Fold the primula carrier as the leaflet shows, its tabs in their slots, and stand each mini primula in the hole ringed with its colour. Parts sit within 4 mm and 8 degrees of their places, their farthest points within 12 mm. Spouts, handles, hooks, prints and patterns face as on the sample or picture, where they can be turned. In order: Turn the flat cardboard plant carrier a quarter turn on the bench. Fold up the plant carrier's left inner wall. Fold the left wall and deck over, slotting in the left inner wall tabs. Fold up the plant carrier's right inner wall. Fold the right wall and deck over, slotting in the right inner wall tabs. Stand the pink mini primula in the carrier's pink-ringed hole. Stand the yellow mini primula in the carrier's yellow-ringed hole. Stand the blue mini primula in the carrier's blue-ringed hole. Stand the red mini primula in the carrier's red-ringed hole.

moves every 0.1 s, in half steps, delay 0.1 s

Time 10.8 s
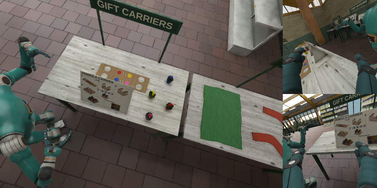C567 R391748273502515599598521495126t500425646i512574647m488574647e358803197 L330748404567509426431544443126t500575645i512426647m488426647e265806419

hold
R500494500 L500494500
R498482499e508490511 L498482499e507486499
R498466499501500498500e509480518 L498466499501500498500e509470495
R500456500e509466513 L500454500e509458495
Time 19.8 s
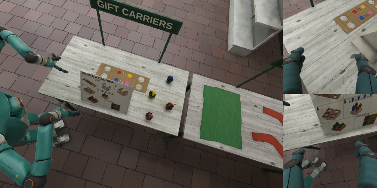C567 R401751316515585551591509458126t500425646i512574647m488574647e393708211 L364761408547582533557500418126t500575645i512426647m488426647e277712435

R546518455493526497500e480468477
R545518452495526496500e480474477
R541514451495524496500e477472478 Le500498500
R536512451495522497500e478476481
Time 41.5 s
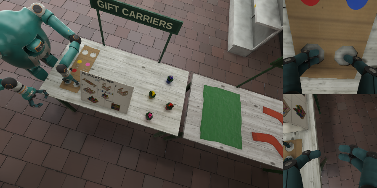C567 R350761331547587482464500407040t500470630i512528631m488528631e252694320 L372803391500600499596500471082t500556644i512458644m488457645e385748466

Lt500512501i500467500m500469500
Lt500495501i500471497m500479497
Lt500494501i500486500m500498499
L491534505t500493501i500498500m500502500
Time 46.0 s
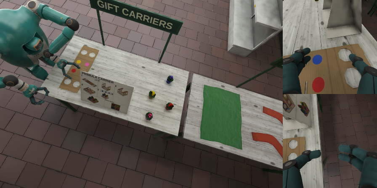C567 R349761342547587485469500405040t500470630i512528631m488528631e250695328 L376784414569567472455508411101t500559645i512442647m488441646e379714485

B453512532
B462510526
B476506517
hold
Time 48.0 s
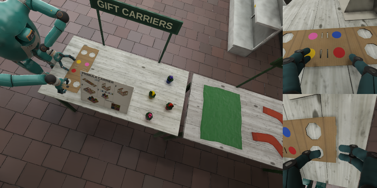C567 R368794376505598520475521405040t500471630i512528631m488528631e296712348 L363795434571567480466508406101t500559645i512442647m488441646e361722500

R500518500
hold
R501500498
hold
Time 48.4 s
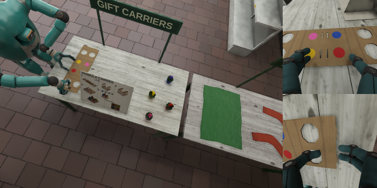C567 R369799376505598520474521406040t500471630i512528631m488528631e297715349 L363795434571567480466508406101t500559645i512442647m488441646e361722500

hold
hold
R497514505 L497514501
R494526508500498500500 L496528503498498499500
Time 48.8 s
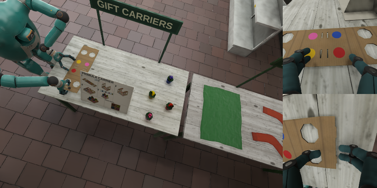C567 R368800376506598520474521406040t500471630i512528631m488528631e297715349 L363796434571567480466508406101t500559645i512442647m488441646e361723500

R494530508 L497532501
R496524503 L497528501
R497520501 L497524501
R500516500 L500518500
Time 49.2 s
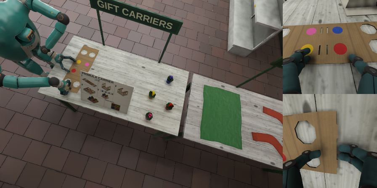C567 R367805377505598520475521406040t500471630i512528631m488528631e297718349 L363801434572567480467508406101t500559645i512442647m488441646e360727499

R500510500
L499516502t500502500
Lm500501501
Ri500501502m500501502 Lt500502501
R501506503 L501516503t500503501
R503506508
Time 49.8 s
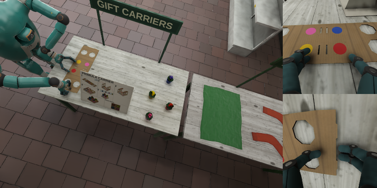C567 R367806377506598519475520405039t500471630i512527630m488527629e297718349 L362802434572566479467507406100t500559646i512442647m488440646e360728500

R503504512 Lm500502501
R504506515i500501502m500501502
R504506511i500501502m500501502 Lt500504500
R503506508 Lt500504499
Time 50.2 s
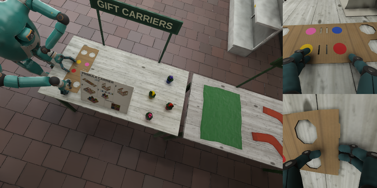C567 R368806379506598519475520405040t500471630i512528630m488528630e298718350 L362802434572566479466506406100t500559646i512442647m488441647e360728500

R502504505
R502502505 Lm500502500
R502498505
R501490503i500499500
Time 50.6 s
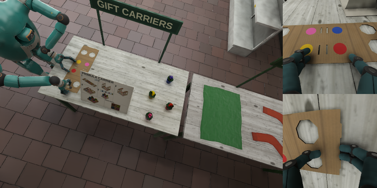C567 R368805379505598519475520405042t500471630i512529632m488529632e298718350 L362802434572566479467507406101t500559645i512442647m488441647e360728500

R501486503m500498500 Lt500504500
R501492498i500498499m500498499 Lm500502501
R500502496
R500508491507500499500i500498499m500498499 Lt500505500
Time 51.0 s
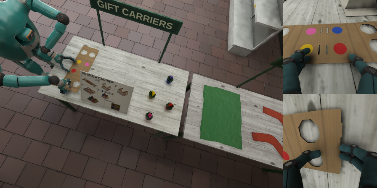C567 R368804380505598520475521405041t500471630i512529632m488529632e297717349 L363802434572566479467506406101t500559646i512442647m488441646e360728500

R500508487515500496500i500499499m500499499
R499510488518500495500 Lt500504499
R501510494515500496500
R504506502510500498500
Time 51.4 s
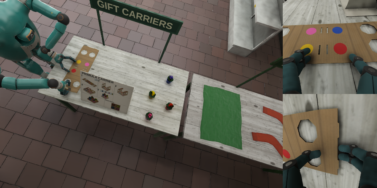C567 R367805378508595530476531408039t500471630i512527630m488527630e294721347 L363802434572566479467507406101t500560646i512442647m488441647e360728500

R505506509
R506506512i500501501m500501501
R504506511503500499500
R502500505512500497500
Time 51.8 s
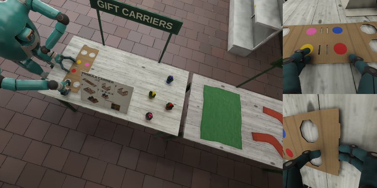C567 R368805379509594532476533409040t500471630i512528630m488528630e294721347 L363802434572566479467507406101t500560645i512442647m488441647e360728499

R501496503525500494500
R502490501528500493500
R502486501526500492500 Lt500505500
R502484501518500495500i500498500m500498500
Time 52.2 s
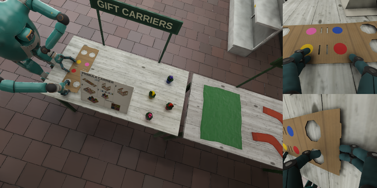C567 R368803379513588546477548415041t500471630i512529631m488529631e290725345 L363802434572566479467507406101t500560645i512442647m488441647e360728500

R503482504
R502478505 Lm500501500
R503474508m500497500e500480500 Lt500505499
R504468511i500497499m500497499e502476501
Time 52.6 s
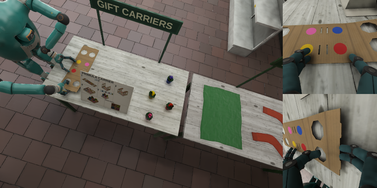C567 R368798380514585551478553418041t500471630i512529631m488529631e289723344 L363802434572566479467507406101t500560646i512442647m488441647e360728500

R504464515
R505464518m500497499
R508464521
R508466526496500503500i500497500m500497500
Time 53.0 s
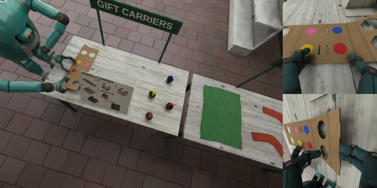C567 R369790382514585551478553418040t500471630i512528630m488528630e289718344 L363802434572566479467507406101t500560646i512442647m488441646e360728500

R508470530494498504500 Lm500501501
R508474530492498503500
R507478532489500504500
R508480535484500506500
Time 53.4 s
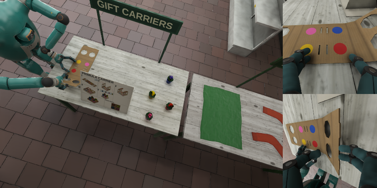C567 R370782387513588546477548415040t500471630i512527630m488527630e291713346 L363802434572566479467507406101t500560646i512442647m488441647e360728500

R510482536484500506500
R509486533484500506500 Lt500506499
R507492528482500505500i500499500
R503502508484500506500
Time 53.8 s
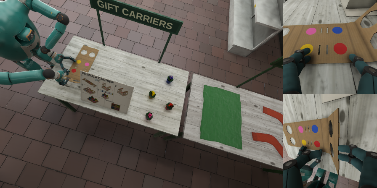C567 R371778393510593534476536410039t500471630i512526630m488527630e297708350 L363802434572566480467507406101t500560646i512442647m488441647e360728500

R495514482487500505500i500500501m500500501
R489528457484500506500
R486538440480500506500i500501500e498494499
R488552441482500505500e499504497
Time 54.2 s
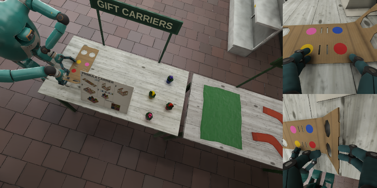C567 R370782387506597523475523406039t500471630i512527631m488527631e297707350 L363802434572566480467507406101t500560645i512442647m488442647e360728500

R491560454488500503500m500501500
R493554468492500503500
R499534479496500500500
R498520490
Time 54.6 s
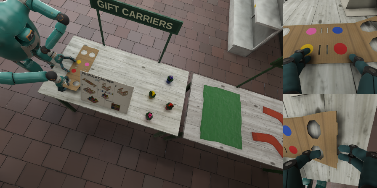C567 R367792378504599515475515404039t500471630i512527631m488527631e297710349 L363802434572566480467507406101t500560645i512442647m488442647e360728500

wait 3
Lm500499500
R503502499
hold
R503502499
Lt500505500
R503502499
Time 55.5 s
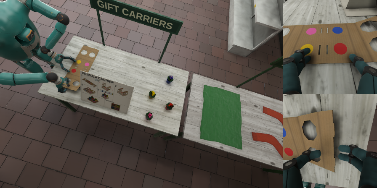C567 R367794377504599514474514404039t500471630i512527631m488528631e297711349 L363802434572566479467507406101t500560646i512442647m488442647e360728500

hold
R503506499497500501500
R504518502 Lt500505499
R506530507495500502500 Lm500499500
R508536515492500503500
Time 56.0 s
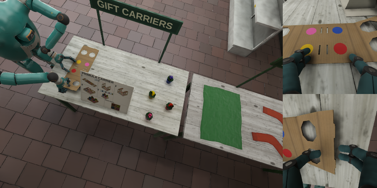C567 R368798378503599511474512404039t500471630i512527631m488528631e299713351 L363802434572566479467507406101t500560646i512442647m488442647e360728500

R510532525495498502500
R511522529 Lt500505499
R510510525497500501500 Lm500498500
R506504516493500501500
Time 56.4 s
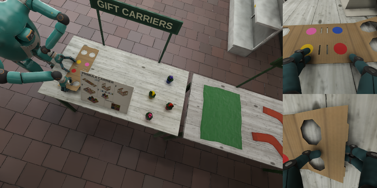C567 R370802383502600509475509404039t500471630i512527631m488528631e303715353 L363802434572566479467507406101t500560646i512442647m488442647e360728500

R503502504488500501500
R500506500482500505500
R500510500473500510500
R500512500469500510500m500500499
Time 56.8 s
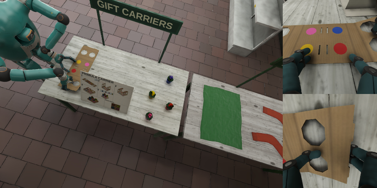C567 R370803384499600495475495403040t500471628i512529631m488528631e308714359 L363802434572566479467507406101t500560646i512442647m488441647e360728500

R500512500464500510500t500500501
R501512498464500510500
R501514498467500509500t500498503
R501514498472500507500t500500503i500496498m500496498e531502546
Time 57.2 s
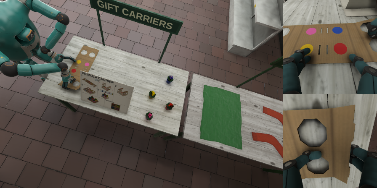C567 R370803385493596472476471407040t500473625i512530632m488530632e316713368 L363802434573566479467507406101t500560645i512442647m488442647e360728499

R500514496480500506500t500502503i500494497m500494497
R500518496484502506500t500504501i500492496m500492496
R499520497486502507500t500503502m500493497
R500522496t500501502i500495498m500495498
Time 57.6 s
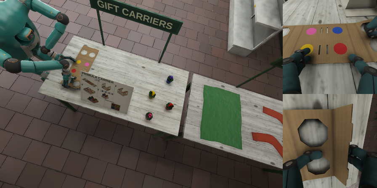C567 R370802385492593465477464410035t500475626i512528631m488528631e318712372 L363802434573566479467507406101t500560645i512442647m488442647e360728499

Rt500498503i500497499m500497499 Lm500497500
R498520490499502502500t500497503i500498499m500498499
R499518488504502500500t500496503i500499499m500499499
R497514488513500500500
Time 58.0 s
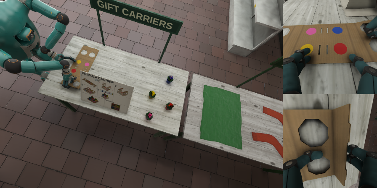C567 R370803385492594468476467409036t500475627i512528631m488528631e318712371 L363802434573566479467507406101t500560645i512442647m488441647e360728499

R496510485521500497500t500497502i500500499 L499516502
R497506483528502493500t500497502m500499499 L499506502
R498502481530502492500 L500496500
R498498481533500491500 L503476495502502501500
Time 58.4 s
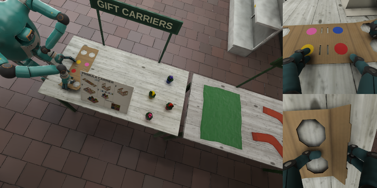C567 R370804383497599490475489404039t500471628i512528630m488527630e309713360 L363801434572567480467507406106t500564645i512442647m488439647e360728500

R497498479536500490500t500500501i500499500 L509458485501504498500t500499500m500501500
R497500479535500492500i500500501m500501501 L529470458499512493500t500496500m500502500
R499502479532500493500 L549492430497518488500t500496501
R501502485525500494500 L554500419497522488500
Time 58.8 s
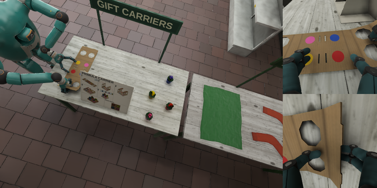C567 R369803379504599516475516404040t500471629i512528631m488528631e300717351 L369795425573562473460508409103t500561645i512442647m488440647e360723498

R501502489516500494500 L549502424497522488500
R499502497508500497500i500500499 L539502441496516489500e491500476
L524502463499510493500e492500483
L511502481499506497500e496502494
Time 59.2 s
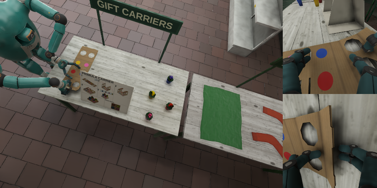C567 R369803378506597523476524406040t500471629i512528630m488528631e297719349 L377795411574556463450510414102t500560646i512442647m488441647e358723493

hold
L500506500
hold
hold
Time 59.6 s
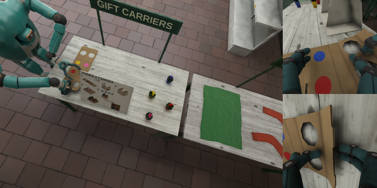C567 R370803378506597523476524406040t500471629i512528630m488528631e297719349 L378795410574556462449509415102t500560646i512442647m488441647e358723493

hold
R498502499 L499502502
L499504502
R497502501
hold
R500502500
hold
